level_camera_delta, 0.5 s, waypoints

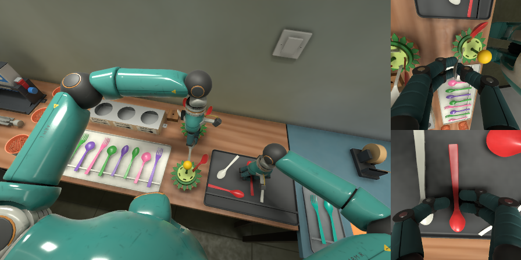R 275 734 237, -1 100 -1, -100 -1 8, 15, tips 0 -18 130, 12 13 131, -12 15 130. L 12 542 302, -4 98 -18, -23 -19 -95, 0, tips 0 4 144, 12 -5 146, -12 -5 146. Base. Camera 1588, 4 84 54, 100 -5 0

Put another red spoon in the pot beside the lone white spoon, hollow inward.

R500500500500501500485t500507499i500491500m500491500 L498519492500500500501t500471479i500523486m500523487 B500500500
